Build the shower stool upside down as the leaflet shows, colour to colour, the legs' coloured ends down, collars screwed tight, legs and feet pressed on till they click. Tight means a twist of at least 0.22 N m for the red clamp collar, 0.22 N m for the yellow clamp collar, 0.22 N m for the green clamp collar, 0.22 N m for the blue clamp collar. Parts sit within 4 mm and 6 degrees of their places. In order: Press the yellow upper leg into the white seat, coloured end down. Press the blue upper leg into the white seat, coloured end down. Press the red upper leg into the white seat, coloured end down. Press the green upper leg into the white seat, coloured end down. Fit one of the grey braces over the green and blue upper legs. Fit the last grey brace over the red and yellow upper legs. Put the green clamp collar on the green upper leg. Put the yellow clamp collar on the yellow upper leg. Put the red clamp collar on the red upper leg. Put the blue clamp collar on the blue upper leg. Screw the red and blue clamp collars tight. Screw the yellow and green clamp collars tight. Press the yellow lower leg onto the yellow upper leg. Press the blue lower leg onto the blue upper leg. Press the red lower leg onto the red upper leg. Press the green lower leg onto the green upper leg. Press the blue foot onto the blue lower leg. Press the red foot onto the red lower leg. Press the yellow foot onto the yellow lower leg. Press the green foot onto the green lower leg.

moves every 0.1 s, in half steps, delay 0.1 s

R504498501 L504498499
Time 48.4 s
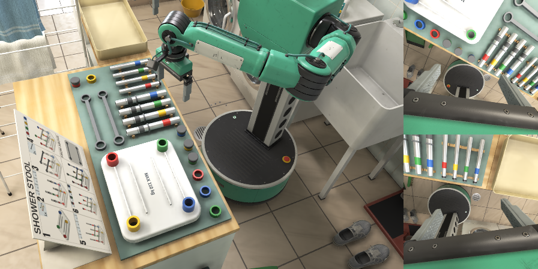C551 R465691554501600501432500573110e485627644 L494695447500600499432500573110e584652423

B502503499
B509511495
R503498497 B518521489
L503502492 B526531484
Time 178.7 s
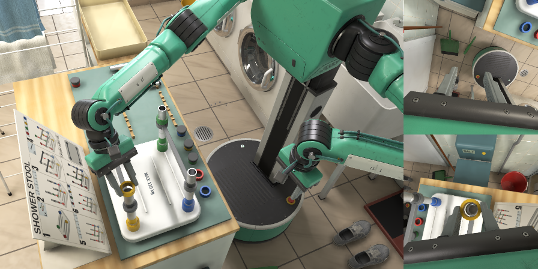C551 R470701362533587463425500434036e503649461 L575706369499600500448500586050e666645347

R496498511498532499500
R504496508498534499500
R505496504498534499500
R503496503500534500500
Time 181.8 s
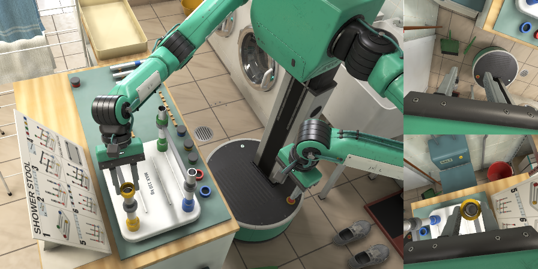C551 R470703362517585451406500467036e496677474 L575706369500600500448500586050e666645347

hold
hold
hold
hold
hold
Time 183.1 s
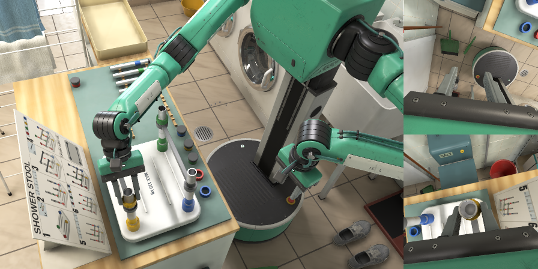C551 R470717362519585452407500463036e497681474 L575706369500600500448500586050e666645347

R501504504
hold
hold
R500500506500500500516
hold
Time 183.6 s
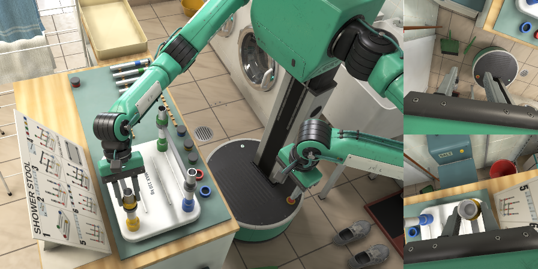C551 R470718362519585452407500463037e498681474 L575706369500600500448500586050e666645347

hold
hold
R503488503
R504478506502500501500
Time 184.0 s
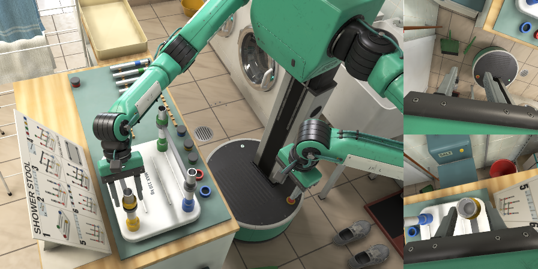C551 R470718362519585452407500463053e498681474 L575706369500600500448500586050e666645347

R504460508
R502440507
R504420508e494474492
R508402509
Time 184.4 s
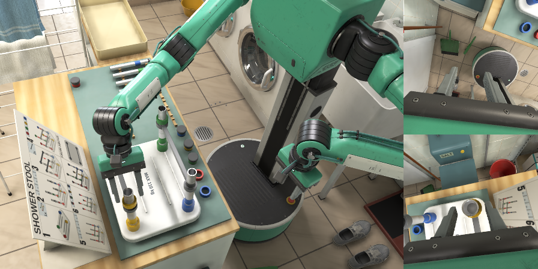C551 R471711362519586453407500463053e496679474 L575706369500600500448500586050e666645347

R515394513
R520392522
R531404534504498499500
R542420544509490503500
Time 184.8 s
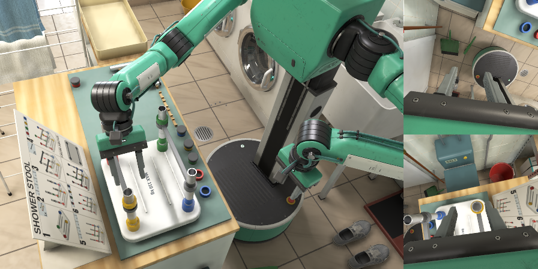C551 R473690365518586453407500463053e493674474 L575706369500600500448500586050e666645347

R553442556515484505500
R563466565516482508500e498510506
R570494570516480508500e491522520
R573518573518480508500e484524530
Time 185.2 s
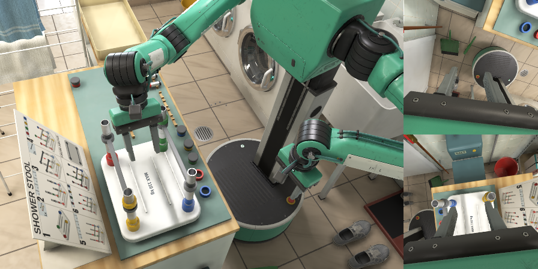C551 R483678375519591462411500455053e491674476 L575706369500600500448500586050e666645347

R570540574518480508500e477524539
R569554571516482508500e478526541
R564566568516482509500e470514545
R561574565516480509500e466502544
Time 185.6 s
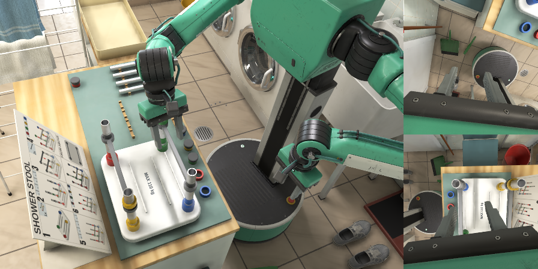C551 R497685390516596475417500444053e487680484 L575706369500600500448500586050e666645347

R556582561516480509500e480512535
R551586555515480511500
R549592550515482511500
R544592546515482511500
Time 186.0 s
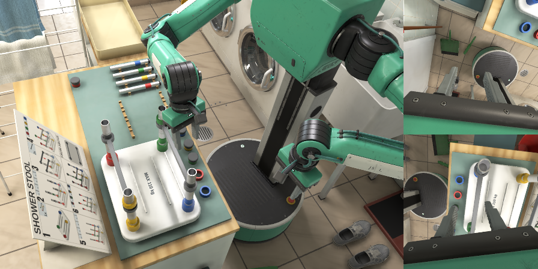C551 R509701402510599488425500433053e482683492 L575706369500600500448500586050e666645347

R536596544515482513500
R530598537512480515500
R526600530509484511500
R522602524
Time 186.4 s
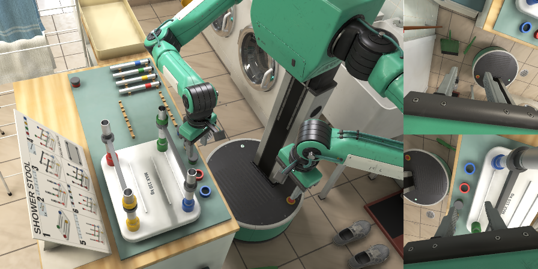C551 R516722410501600499435500424053e484690496 L575706369500600500448500586050e666645347

R515596518
R511584512
R506566508
R504550506
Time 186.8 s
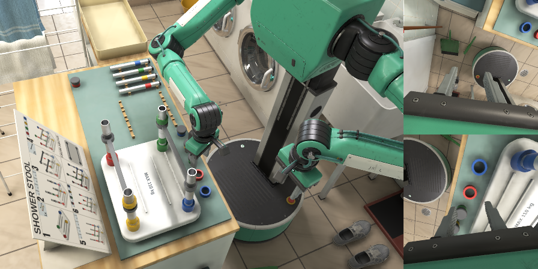C551 R519742413499600501438500422053e488698500 L575706369500600500448500586050e665645347

R501528503500500500500
R501512503
hold
hold
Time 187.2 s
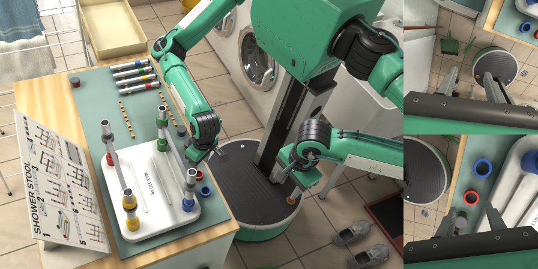C551 R520749413499600501437501422053e489701501 L575706369500600500448500586050e665645347

hold
R501538503
R500576500498500499500
R502578501
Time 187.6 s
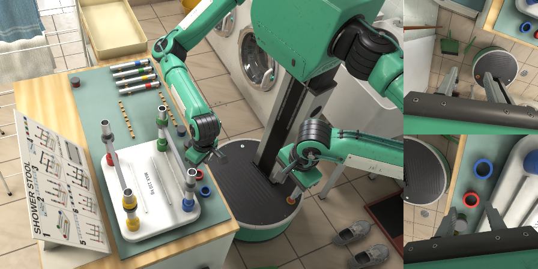C551 R520754413500600501438501422053e490702501 L575706369500600500448500586050e665645347

R499552502
R499524502
hold
hold
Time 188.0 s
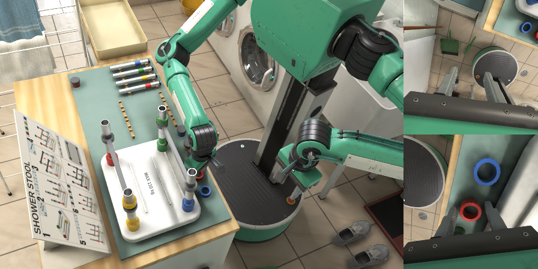C551 R520764413500600500437500422053e493706502 L575706369500600500448500586050e665645347

hold
R501498503500500500460 L501498504500500500503
R501498503500500500460
R501498503500500500460
R501498503500500500490
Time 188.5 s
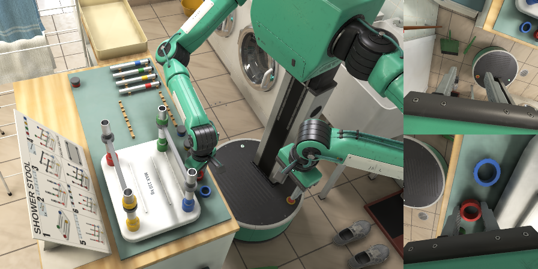C551 R520764413500600500437500422037e493706502 L575706369500600500448500586053e665645347

R501490503500500500490 L497500503
R501476504500500500490 L491506508
R500456506 L484512511498500499500
R501438509 L478516516
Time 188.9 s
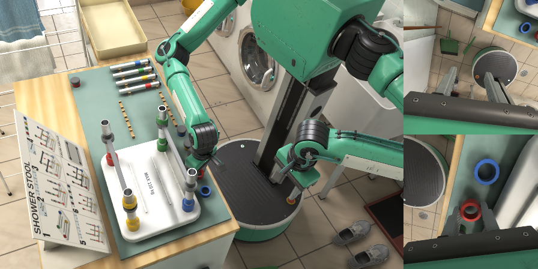C551 R520761413500600500437500422037e492706502 L574707370500600500448500586053e664645347

R498420512 L473518518
R495402515 L470522522
R490392518 L463526523
R481390519 L455532527
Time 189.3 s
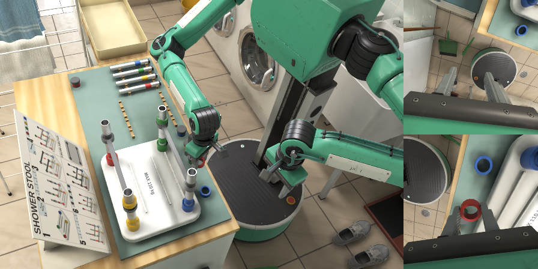C551 R519744415500600500438500422037e488701503 L568712373500600500448500586053e657647344

R470396522500504500500 L451534532
R459400522500508500500 L449536534
R449404521500512500500e450426511 L449536532
R439410520500512500500e438398515 L449536532
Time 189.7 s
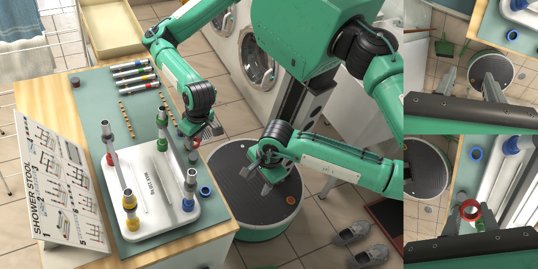C551 R512723419500600500435500424037e481693504 L557719379500600500448500586053e643651341

R429416518500514500500e440392522 L449536532
R420424518501514498500e453408527 L449534532e430518500
R413430515500514500500e466426527 L451536532
R410436512500512500500e470426528 L452536530
